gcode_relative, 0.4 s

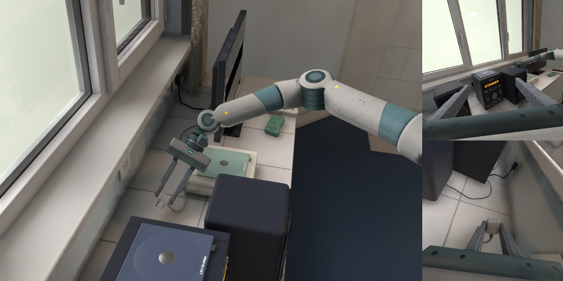R 574 -746 94, 72 24 -66, 59 -71 38, 35. L 569 24 407, 23 -96 -13, -97 -24 1, 128. Camera 1006 86 971, -47 -66 -58, -83 55 4

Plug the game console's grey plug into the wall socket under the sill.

T1 G91 G1 X9.7 Y-50.7 Z3.8 A9.0 B-9.4 C-23.1 S0.0
T2 G91 G1 X0.0 Y0.3 Z0.0
